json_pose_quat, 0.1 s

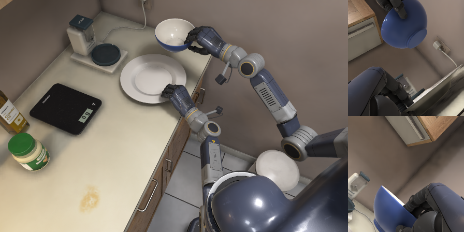R 674 29 199, 71 31 -63, 51 40 76, 3, tips 15 35 124, 22 55 124, 5 52 125, -12 57 122, -26 63 109. L 623 119 32, 81 30 -51, -50 -11 -86, 0, tips 15 -33 124, 20 -48 124, 4 -48 123, -12 -46 121, -27 -49 109. Camera 47 369 837, 48 -23 -84, -37 -93 5
{"right": {"position": [0.674, 0.029, 0.199], "rotation": [0.262, 0.429, 0.796, 0.338], "gripper": 0.003, "thumb": [0.015, 0.035, 0.124], "index": [0.022, 0.055, 0.124], "middle": [0.005, 0.052, 0.125], "ring": [-0.012, 0.057, 0.122], "little": [-0.026, 0.063, 0.109]}, "left": {"position": [0.623, 0.119, 0.032], "rotation": [0.417, -0.695, 0.521, -0.267], "gripper": 0.000, "thumb": [0.015, -0.033, 0.124], "index": [0.020, -0.048, 0.124], "middle": [0.004, -0.048, 0.123], "ring": [-0.012, -0.046, 0.121], "little": [-0.027, -0.049, 0.109]}}

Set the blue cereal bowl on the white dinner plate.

{"right": {"position": [0.673, 0.029, 0.201], "rotation": [0.264, 0.428, 0.795, 0.340], "gripper": 0.000, "thumb": [0.015, 0.063, 0.111], "index": [0.021, 0.043, 0.120], "middle": [0.004, 0.049, 0.123], "ring": [-0.012, 0.052, 0.120], "little": [-0.026, 0.062, 0.109]}, "left": {"position": [0.622, 0.119, 0.031], "rotation": [0.414, -0.697, 0.522, -0.266], "gripper": 0.005, "thumb": [0.015, -0.031, 0.123], "index": [0.021, -0.052, 0.124], "middle": [0.004, -0.052, 0.123], "ring": [-0.012, -0.050, 0.121], "little": [-0.027, -0.053, 0.109]}}
